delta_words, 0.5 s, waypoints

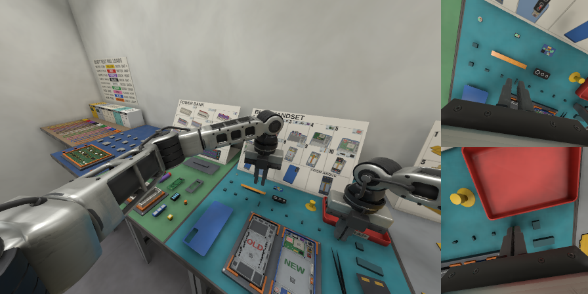R 333 401 252, 0 100 0, 85 0 -52, 3. L 136 337 402, 0 100 1, 93 0 -36, 13. Base. Camera 421, 0 46 89, 100 0 0

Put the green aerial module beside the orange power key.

R left 8 up 21 near 8 tipaway 0 close 3 L right 0 B500500500
